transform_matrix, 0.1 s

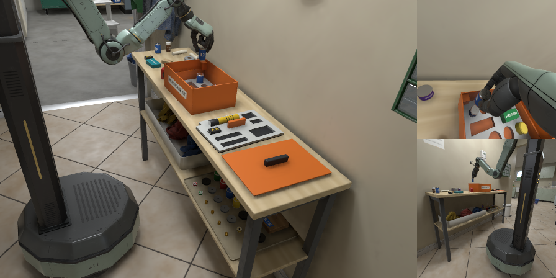R 663 -1 989, 12 18 -98, 82 -58 0, 15, tips 19 32 148, 21 79 150, 8 54 76, -14 51 67. Base. Camera -27 -1326 1471, 41 72 -55, 89 -46 6
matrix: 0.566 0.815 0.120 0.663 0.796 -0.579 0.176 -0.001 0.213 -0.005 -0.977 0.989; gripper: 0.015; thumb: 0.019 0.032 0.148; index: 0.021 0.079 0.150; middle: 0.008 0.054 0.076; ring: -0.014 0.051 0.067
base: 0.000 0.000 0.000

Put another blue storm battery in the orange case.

matrix: 0.629 0.766 0.137 0.661 0.749 -0.643 0.158 -0.049 0.209 0.003 -0.978 0.970; gripper: 0.000; thumb: 0.021 0.051 0.143; index: 0.023 0.061 0.144
